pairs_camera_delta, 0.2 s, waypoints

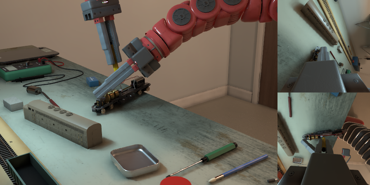R -58 -79 816, 23 95 19, 74 -30 60, 10. L -84 0 752, -76 65 -7, -64 -76 -14, 0. Camera 1140, -3 -95 -32

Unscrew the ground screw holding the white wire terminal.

R: position x=+1 y=+0 z=-2 grip=-9 | L: position x=+0 y=+1 z=+0 rotation rx=+0.0 ry=+0.1 rz=-0.2
